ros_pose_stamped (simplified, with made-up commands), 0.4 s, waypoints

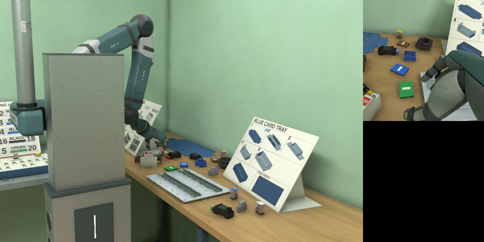R 145 -394 123, 47 -24 -85, -46 -89 0, 38, tips 15 10 125, 15 83 126, 6 44 74. Base. Camera -1278 363 556, 83 -52 -19, -52 -85 2
pose: {position: {x: 0.1454, y: -0.3942, z: 0.1227}, orientation: {x: 0.934, y: -0.229, z: 0.266, w: 0.064}}
gripper: {position: 0.0380}
thumb: {thumb_x: 0.0152, thumb_y: 0.0105, thumb_z: 0.1246}
index: {index_x: 0.0155, index_y: 0.0832, index_z: 0.1258}
middle: {middle_x: 0.0065, middle_y: 0.0438, middle_z: 0.0738}
base: {forward: 0.0000, left: 0.0000, turn_left: 0.000}

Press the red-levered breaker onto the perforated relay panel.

pose: {position: {x: 0.1463, y: -0.3943, z: 0.1226}, orientation: {x: 0.934, y: -0.229, z: 0.265, w: 0.064}}
thumb: {thumb_x: 0.0152, thumb_y: 0.0106, thumb_z: 0.1247}
index: {index_x: 0.0156, index_y: 0.0836, index_z: 0.1255}
middle: {middle_x: 0.0065, middle_y: 0.0438, middle_z: 0.0739}
base: {forward: 0.0651, left: 0.0000, turn_left: 0.000}
